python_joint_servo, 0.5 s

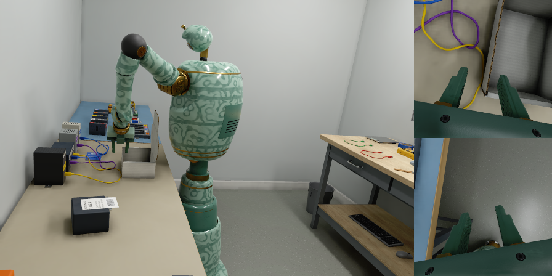R joints 85 80 -106 128 -157 79 -117, 401 -391 133, 40 -18 -90, -42 -91 -1, 37. L joints 15 123 -81 138 31 4 19, 173 409 125, 31 -31 -90, -71 -70 0, 44. Torso joints 410. Base. Camera -890 1491 627, 48 -84 -26, -84 -52 11
right.servo_j([1.484, 1.401, -1.851, 2.231, -2.740, 1.376, -2.044])
right.gripper.move(0.037)
left.servo_j([0.267, 2.147, -1.419, 2.403, 0.540, 0.071, 0.330])
left.gripper.move(0.044)
torso.move(0.410)
base.move(0.000, 0.000, 0.000)

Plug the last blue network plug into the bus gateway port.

right.servo_j([1.485, 1.401, -1.851, 2.231, -2.739, 1.376, -2.045])
left.servo_j([0.157, 2.369, -1.383, 2.412, 0.461, 0.335, 0.312])
left.gripper.move(0.050)
